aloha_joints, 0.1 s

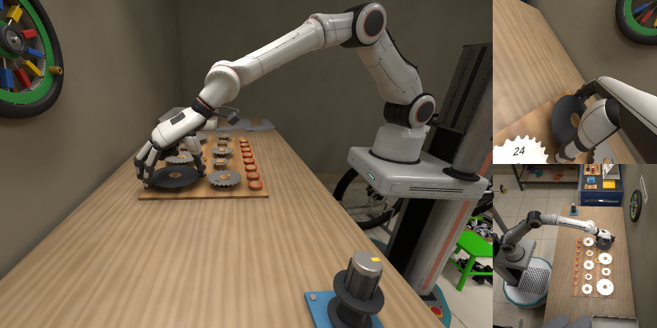R joints -18 44 73 -12 28 -17, 819 247 35, 10 -16 -98, 88 48 2, 132, tips 21 -10 177, 34 142 178, 9 143 178, -14 57 87, -30 57 78. Torso joints 476. Base. Camera 611 808 319, 1 -92 -39, -100 -3 3
[-0.316, 0.762, 1.279, -0.206, 0.480, -0.301, 0.97, 0.021, -0.010, 0.177, 0.034, 0.142, 0.178, 0.009, 0.143, 0.178, -0.014, 0.057, 0.087, -0.030, 0.057, 0.078, 0.476, 0.000, 0.000, 0.000]

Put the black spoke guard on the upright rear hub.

[-0.316, 0.762, 1.279, -0.206, 0.479, -0.300, 0.85, 0.021, 0.000, 0.179, 0.033, 0.136, 0.179, 0.009, 0.139, 0.179, -0.014, 0.058, 0.083, -0.030, 0.058, 0.076, 0.476, 0.000, 0.000, 0.000]
